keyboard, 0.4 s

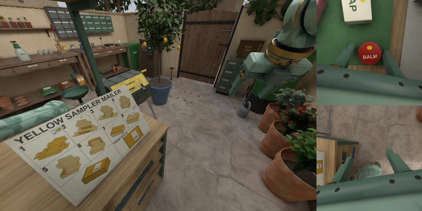R 290 174 298, 7 95 31, 97 0 -23, 76. L -392 489 415, 26 93 27, 71 0 -70, 65. Base. Head 0 37. Camera 513, 0 60 80, 100 0 0

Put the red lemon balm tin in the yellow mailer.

L> d1 f2 x4
